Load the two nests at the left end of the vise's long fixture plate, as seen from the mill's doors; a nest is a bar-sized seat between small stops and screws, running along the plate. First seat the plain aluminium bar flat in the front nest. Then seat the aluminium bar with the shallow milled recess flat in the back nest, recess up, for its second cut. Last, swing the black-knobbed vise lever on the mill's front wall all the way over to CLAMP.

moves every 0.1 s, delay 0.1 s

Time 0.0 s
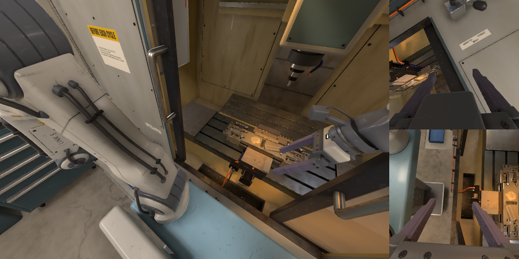C547 R562587296465591522560504580080e552504221 L444611341543558569437464569080e449509287

hold
R500502500 L500502500
R500509500e500509500 L500509500e500509500
R500518500e500518500 L500518500e499518500
R500528500e500526501 L500528500e497527501
R500533500e501529502 L500533500e495531501
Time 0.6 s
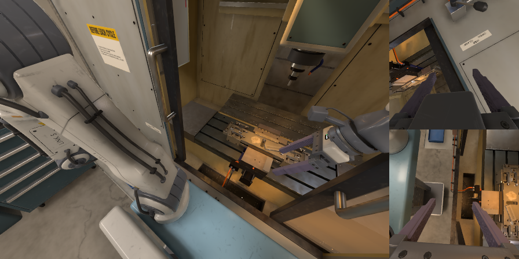C547 R562589296465591522560504580080e552505222 L444613341543558569437464569080e449511287

R500534500e501529502 L500533500e496531501
R500531500e500529501 L500531500e498530500
R500530500e500529500 L500530500e500529500
R500527500e499529499 L500528500e502529499
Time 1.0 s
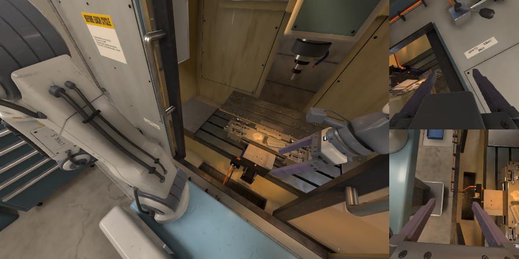C546 R564591300465591522559504581080e556506226 L446615343542558570436464568080e450512290

R500522500e499529497 L500522500e507526498
L500513500
hold
hold
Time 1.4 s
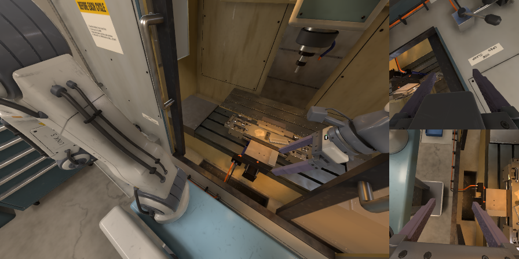C546 R564588301465591522560504580080e554504226 L446612345543558570437464569080e451510291

hold
L501501500500501500466
L507498500500504501500
L514493501499508501500
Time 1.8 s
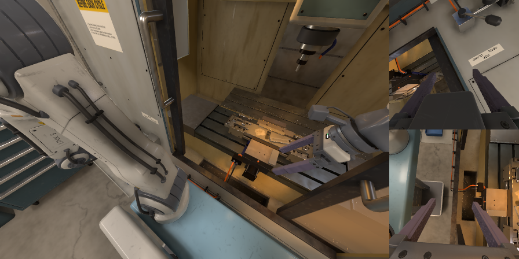C546 R562589306465591521559504581080e554506231 L444613348542558570436464568068e450512294

L525486502499514502500
L535480502498519503500
L542477501498523504500
L547476499497525505500
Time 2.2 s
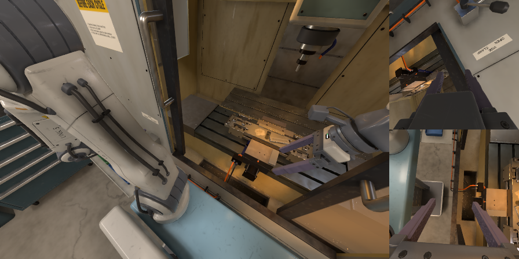C546 R562589306465591521559504581080e554506231 L450610349549559564445464575046e455510295

L549477496497526505500
L551479493497526505500
L553480490498526505500
L554482487498526506500
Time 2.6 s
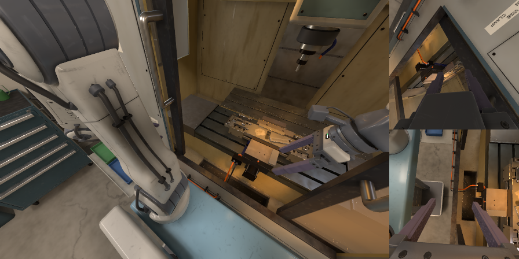C546 R562590306465591521559504581080e554506231 L465603348560564547469464588046e468507293

L555484484498526506500
L555487482499525506500
L556489481499525506500
L556491482500525506500
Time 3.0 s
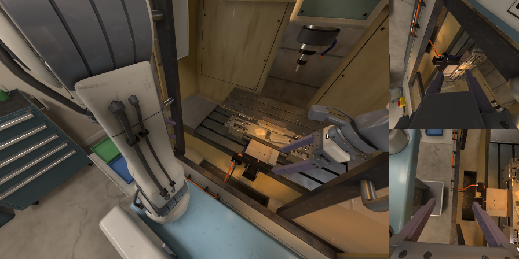C546 R562590306465591521559504581080e554506231 L481598344566569528497465594046e479506287

L555493483502526506500
L554495485503526505500
L554496488504525505500
L554497491504525505500
